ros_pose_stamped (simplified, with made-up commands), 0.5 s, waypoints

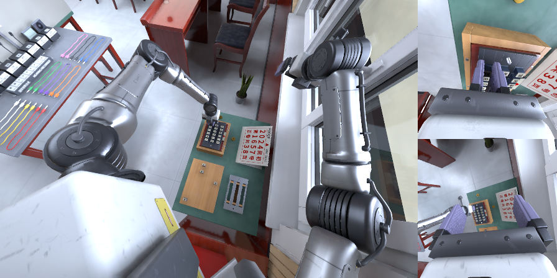R 632 205 517, 35 45 -82, 57 -80 -19, 94. L 434 396 104, -2 -10 -100, 66 -75 6, 16. Base. Head 57 68. Camera 191 47 874, 20 31 -93, 84 -54 0
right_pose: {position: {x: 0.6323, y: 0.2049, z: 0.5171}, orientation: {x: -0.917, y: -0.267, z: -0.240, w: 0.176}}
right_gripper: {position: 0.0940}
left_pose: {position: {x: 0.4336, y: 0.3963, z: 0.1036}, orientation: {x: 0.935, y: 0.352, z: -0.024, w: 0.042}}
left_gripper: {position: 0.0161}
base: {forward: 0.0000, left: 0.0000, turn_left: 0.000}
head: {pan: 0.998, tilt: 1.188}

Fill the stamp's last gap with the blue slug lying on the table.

right_pose: {position: {x: 0.6326, y: 0.2055, z: 0.5177}, orientation: {x: -0.917, y: -0.267, z: -0.240, w: 0.176}}
left_pose: {position: {x: 0.4332, y: 0.3939, z: 0.0984}, orientation: {x: 0.936, y: 0.353, z: 0.002, w: 0.001}}
left_gripper: {position: 0.0071}
